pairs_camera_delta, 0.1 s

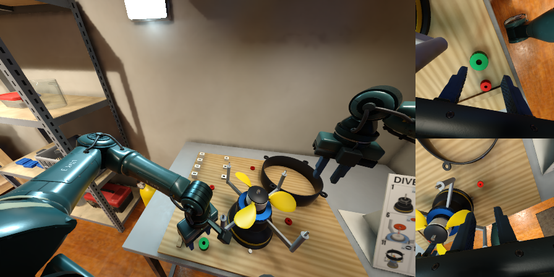R 330 105 389, 0 84 54, 89 25 -38, 30. L -27 315 442, -1 84 54, -77 34 -54, 54. Base. Camera 581, 0 -84 -54

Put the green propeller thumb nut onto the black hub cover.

R: position x=+52 y=-5 z=-5 rotation rx=+0.0 ry=+0.1 rz=-0.1 grip=-6 | L: position x=+13 y=+16 z=+14 rotation rx=+0.0 ry=-0.6 rz=-1.0
